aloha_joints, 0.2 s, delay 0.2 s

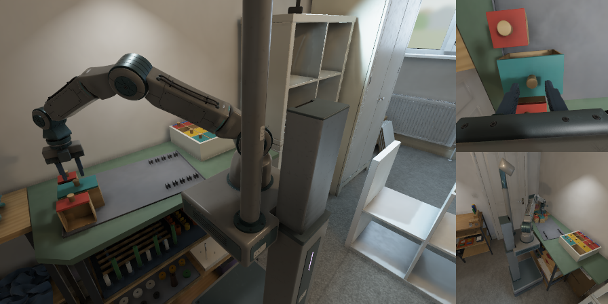R joints -56 54 -22 68 20 62 42, 521 453 156, 0 0 -100, -16 -99 0, 43. Torso joints 611. Base. Camera -382 501 617, 65 -59 -48, -68 -74 -2
[-0.983, 0.935, -0.391, 1.178, 0.352, 1.089, 0.737, 0.39, 0.611, 0.000, 0.000, 0.000]

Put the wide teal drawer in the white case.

[-0.991, 0.980, -0.404, 1.193, 0.387, 1.039, 0.716, 0.33, 0.611, 0.000, 0.000, 0.000]
